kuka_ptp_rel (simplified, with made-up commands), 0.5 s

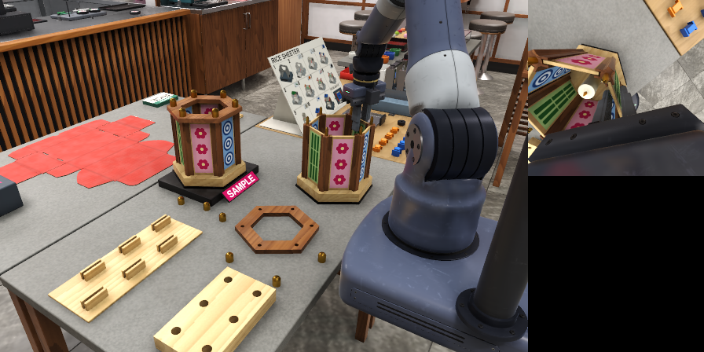R joints 54 43 85 0 51 -25, 342 -386 174, 1 -1 -100, -48 -88 0, 18. Torso joints 588. Base. Camera -20 666 628, 47 -73 -49, -84 -54 -1

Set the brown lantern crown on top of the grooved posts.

PTP_REL {A1 -0.75, A2 -7.32, A3 0.38, A4 -0.04, A5 6.93, A6 0.34}
GRIP(57.7)
